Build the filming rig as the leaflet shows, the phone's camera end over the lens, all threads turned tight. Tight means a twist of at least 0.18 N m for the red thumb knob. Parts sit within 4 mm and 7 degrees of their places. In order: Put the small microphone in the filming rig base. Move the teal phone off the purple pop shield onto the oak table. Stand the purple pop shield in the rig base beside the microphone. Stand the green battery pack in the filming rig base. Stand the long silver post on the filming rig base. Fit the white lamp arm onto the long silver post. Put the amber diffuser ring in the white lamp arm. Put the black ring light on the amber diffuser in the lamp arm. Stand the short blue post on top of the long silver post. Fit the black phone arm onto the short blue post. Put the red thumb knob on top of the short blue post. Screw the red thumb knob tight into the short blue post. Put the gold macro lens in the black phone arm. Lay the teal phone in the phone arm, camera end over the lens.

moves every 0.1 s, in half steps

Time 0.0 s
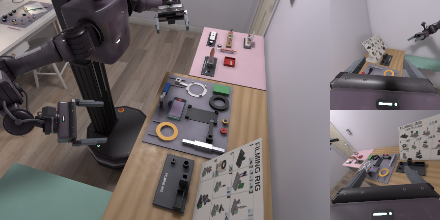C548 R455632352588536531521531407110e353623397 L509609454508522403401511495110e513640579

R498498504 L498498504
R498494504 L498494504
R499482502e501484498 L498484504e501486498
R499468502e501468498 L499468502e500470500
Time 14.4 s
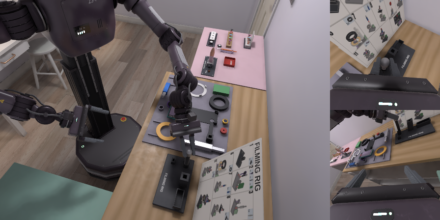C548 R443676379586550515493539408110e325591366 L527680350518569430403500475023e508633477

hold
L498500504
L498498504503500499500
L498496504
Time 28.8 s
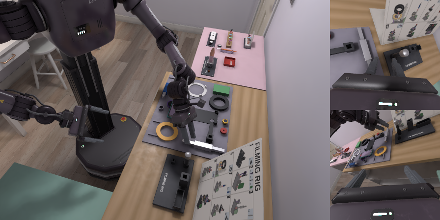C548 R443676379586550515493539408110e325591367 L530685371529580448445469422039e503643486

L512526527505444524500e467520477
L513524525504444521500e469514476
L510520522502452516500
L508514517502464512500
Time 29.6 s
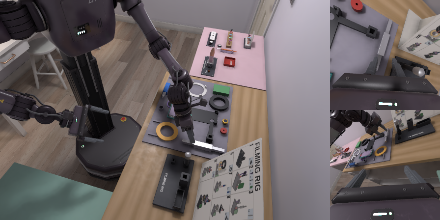C548 R443675379586550515493539408110e326591366 L534692377534588467496466406039e495647481

hold
R499492502e503494497 L501492503
R499478502e503482497 L500478504e501480498
R501462503e503466497 L500462504e501466498
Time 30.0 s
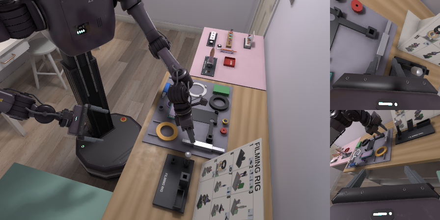C548 R443673379586550515493539408110e325589367 L534690377534588467496466406039e495646481

R500452504e499460502 L498452504e500458496
R498448504e496458505 L499448502e499456493
R497450501e497458501 L499450502e501456494
R500456500e504458495 L499458502e502456496
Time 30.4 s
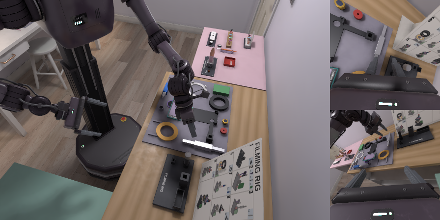C548 R443663379586550515493539408110e324581368 L533679377534588467496466406039e494637481

R501460503e507458494 L501460503e502456496
R500464504e510458491 L501464503e503458499
R500476504e517462486 L500476504e504462500
hold
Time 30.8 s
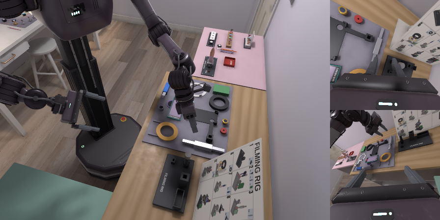C548 R443655379586550515493539408110e325572367 L533672377534588467496466406039e495628481

hold
hold
hold
L499496502
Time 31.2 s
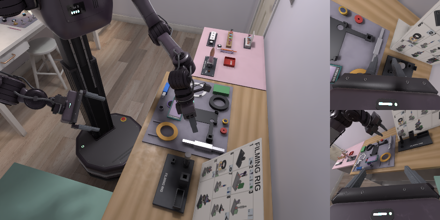C548 R443656379586550515493539408110e326571366 L534672377534588467496466406039e495627481

L498498510501496503540
L494504524503484508500
L487510540507468514500
L482512557509454519500
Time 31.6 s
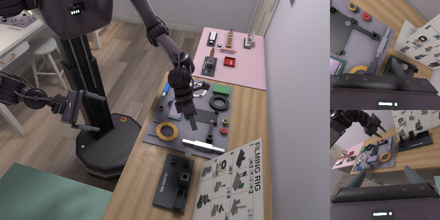C548 R443656379586550515493539408110e325571366 L532673382533591473510469406039e491630481

L477514568512446523500
L474516574514442523500
L474516576516440522500
L475516577518440519500
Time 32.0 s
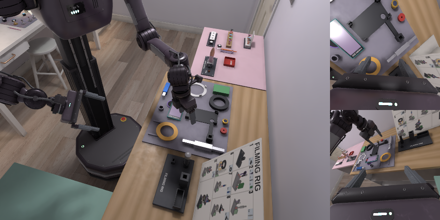C548 R443656379586550515493539408110e325571366 L527677397523597495553483417079e479635480

L474514574519440517500
L474514574520440513500
L474516574522440510500
L474524574522442510500
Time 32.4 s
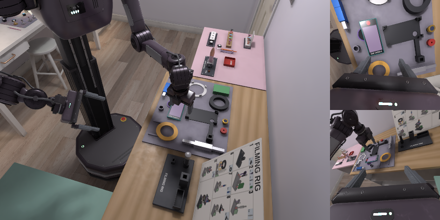C548 R443656379586550515493539408110e326571366 L521681413510598518586501449079e473637481

L478532565518452508500
L486540546511470505500
L494536528505486502500e507502518
L499520513e509500510
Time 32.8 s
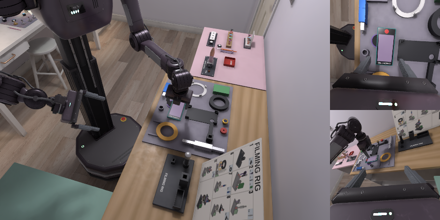C548 R443656379586550515493539408110e326571366 L518689423499596528596508473079e472639485

hold
hold
hold
L501514507
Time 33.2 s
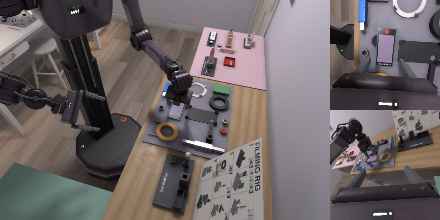C548 R443656379586550515493539408110e326571366 L518690423500596528596508473079e472639486

L501530513
L501542518
L500548520501500498500
L499542517
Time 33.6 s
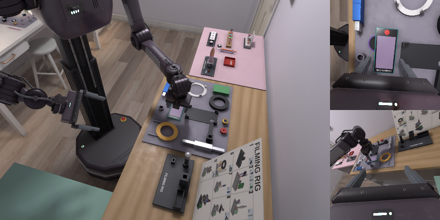C548 R443656379586550515493539408110e326571366 L518700427500596529596508473079e472639488

L499532513
L501522507
L501516507
L500506504
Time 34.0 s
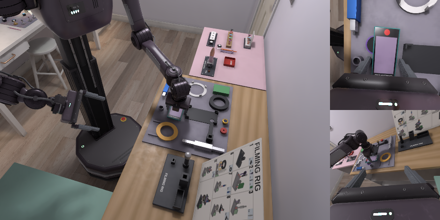C548 R443656379586550515493539408110e326571366 L518704428500596529596508473079e473639489

hold
hold
L499500502500500500478
hold
hold
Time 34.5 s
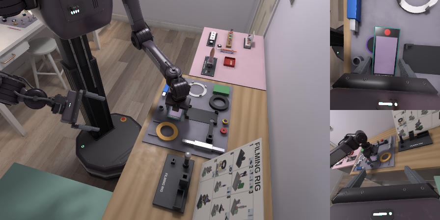C548 R443656379586550515493539408110e326571366 L518704428500596529596508473079e473639489

hold
hold
hold
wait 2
L501478503
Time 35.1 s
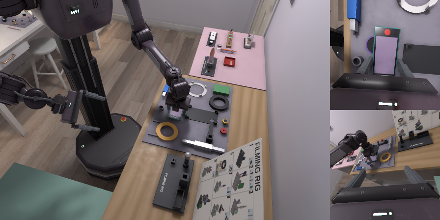C548 R443656379586550515493539408110e326571366 L518704428500596529596508473070e473639489

L500456500500504500500
L494444489500518500500
L486446477498534499500
L483464464498548499500
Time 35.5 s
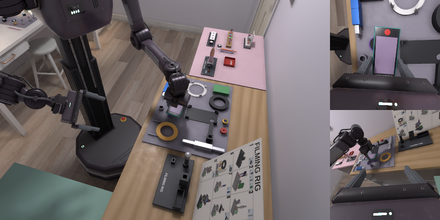C548 R443656379586550515493539408110e326571366 L517694425505596528591507460070e472640489

L481488459499556502500
L481498454497558501500
L481498454497558501500
L480498456497558501500
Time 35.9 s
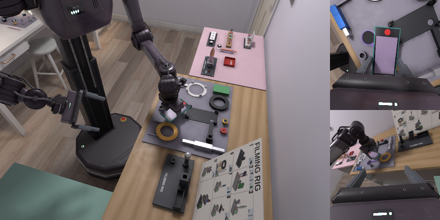C548 R443656379586550515493539408110e326571366 L513693415515596522565507425070e473639486

L478498455497558501500
L478498455497558501500
L478498455497558501500
L479498454497558501500
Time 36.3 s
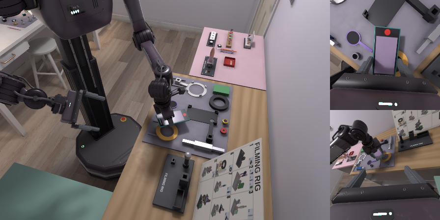C548 R443656379586550515493539408110e326571366 L508693404522597512526506404070e475637483

L477498453497558501500
L476498455496558500500
L476498455496558500500
L476498455497558501500
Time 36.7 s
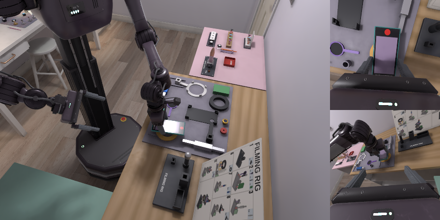C548 R443656379586550515493539408110e326571366 L503693393525597499481504402070e479635480

L474496454497558501500
L474496454497558501500
L476498455497558501500
L474498454497558501500
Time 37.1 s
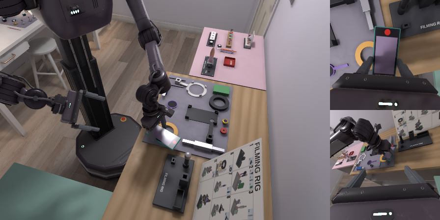C548 R443656379586550515493539408110e326571366 L497693382521597488440503420070e484630474

L474496456497558501500
L472496455497560503500
L472496455497558503500e511474465
L473496458497558501500e505474463
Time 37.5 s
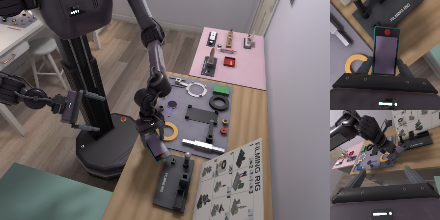C548 R443656379586550515493539408110e326571366 L491693372512597479411501454070e488625467

L473498458496558500500
L473512458496558500500
L474528460497552501500
L484548476497534501500
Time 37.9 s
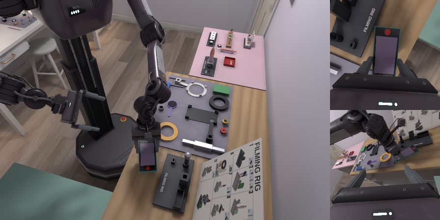C548 R443656379586550515493539408110e325571366 L485697362501597474400500496070e488618457

L494558493498514499500
L500546504
L500524504
L500510504
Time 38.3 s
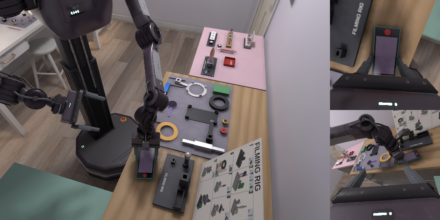C548 R443656379586550515493539408110e326571366 L484707361500596474400500502070e484616454

L498500504
hold
hold
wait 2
L499496506
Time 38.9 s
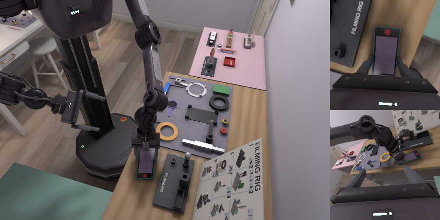C548 R443656379586550515493539408110e326571366 L484707361500596474400500502070e484616453

hold
hold
hold
L499496502499500502510
hold
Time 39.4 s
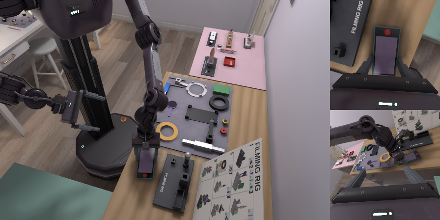C548 R443656379586550515493539408110e326571366 L484707361499596474400500502070e484617454

hold
hold
hold
hold
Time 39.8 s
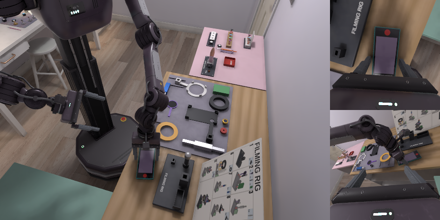C548 R443656379586550515493539408110e326571366 L484707361499596473400499502080e484616454

L499496506
L500478511501500498500
L499456517
L504436526499494502500
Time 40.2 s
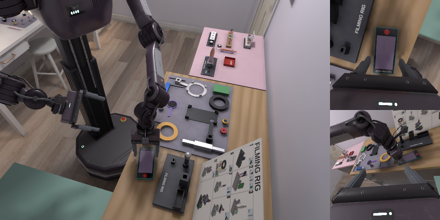C548 R443656379586549515493539408110e326571366 L484701363500596474400500502080e487618457

L507430538498484505460e526522546
L513448551496464514460e516536564
L519472563493446521460e507544575
L523488567493438525500e498544580
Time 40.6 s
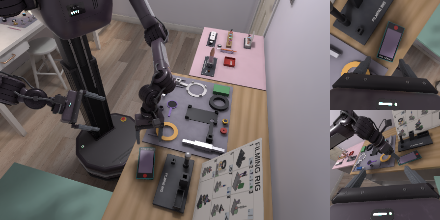C548 R443656379586550515493539408110e325572366 L488691374497595469405488472080e491625471

L523494567493436525500
R499498502 L524498565493436525500
L522498564492438527500
L522496564494438528500
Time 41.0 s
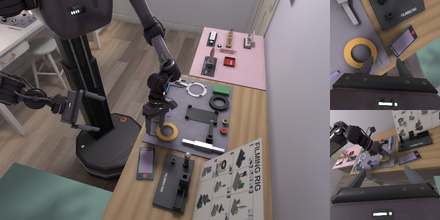C548 R443655379586550515493539408110e325571367 L493690388494592462433468433058e488633489

L523496562496440529469e465524561
L523496562495440531500e460522557
L522496564495440531500e459518554
L522496564495440533500
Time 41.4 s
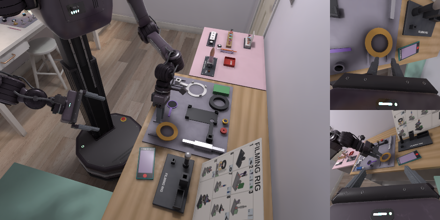C548 R443655379586550515493539408110e325571366 L498689402492589456479455413034e480638503

L523496562496442533500
L525496563498442534500
L523496562497442536500
L522496564497444536500e458506525
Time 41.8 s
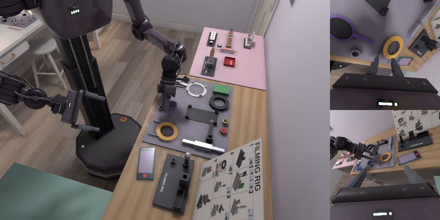C548 R443655379586550515493539408110e326571366 L503688415490586450531455416034e471640513

L522496564497444538500e474500530
L520496563498444539500e503490549
L523496562498446539500e522480564
L524496565499446541500e525474568
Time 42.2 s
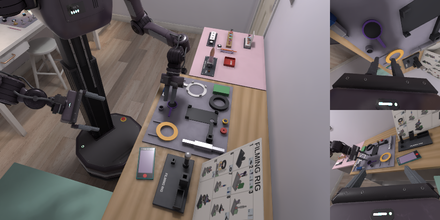C548 R443655379586550515493539408110e326571366 L508688429488582444574469440034e469638523

L524496565499446543500e525470568
L520500559499448543500e513474556
L518506549498452539500e502480540
L510520522499466528500e503488519
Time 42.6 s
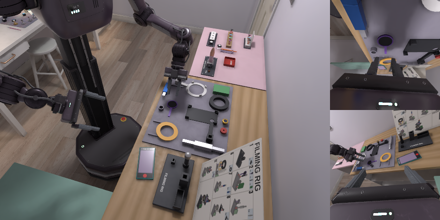C548 R443655379586550515493539408110e326571366 L513689440486577438596495472034e472633536

L502532496500480515500e503500497
L498522488501492507500
hold
hold
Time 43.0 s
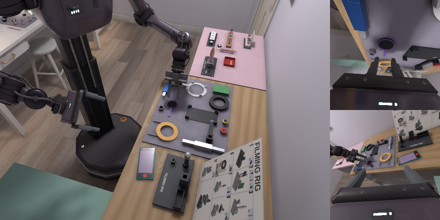C548 R443656379586550515493539408110e326571366 L513692438485577437597501478034e472633535

hold
L497512492
L495526481
L493534471
